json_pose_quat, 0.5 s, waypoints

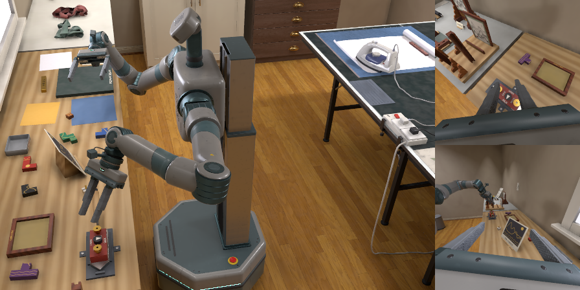R 489 -196 1083, 23 95 -23, 96 -26 -11, 128. L 469 538 976, 46 41 -79, 71 -71 5, 43. Base. Camera 282 1663 2016, -16 -80 -58, -98 18 1
{"right": {"position": [0.489, -0.196, 1.083], "rotation": [0.413, -0.642, -0.448, -0.465], "gripper": 0.128}, "left": {"position": [0.469, 0.538, 0.976], "rotation": [0.104, -0.870, -0.368, -0.310], "gripper": 0.043}, "base": [0.000, 0.000, 0.000]}

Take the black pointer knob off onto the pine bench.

{"right": {"position": [0.489, -0.197, 1.082]}, "left": {"position": [0.458, 0.532, 0.903], "rotation": [0.091, -0.800, -0.581, -0.121]}}
